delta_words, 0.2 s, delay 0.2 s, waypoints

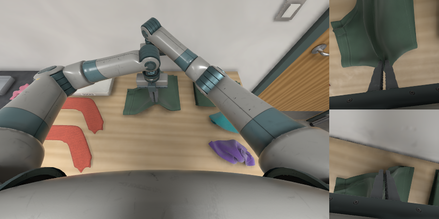R -55 573 635, 0 97 24, 100 -2 8, 6. L -51 575 392, 0 100 2, 100 0 0, 7. Base. Head 0 60. Camera 1509, 0 87 50, 100 0 0

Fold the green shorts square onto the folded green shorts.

R right 3 up 60 near 3 tipnear 1 open 1 L up 60 near 3 tipnear 1 close 1 B500500500 E500498
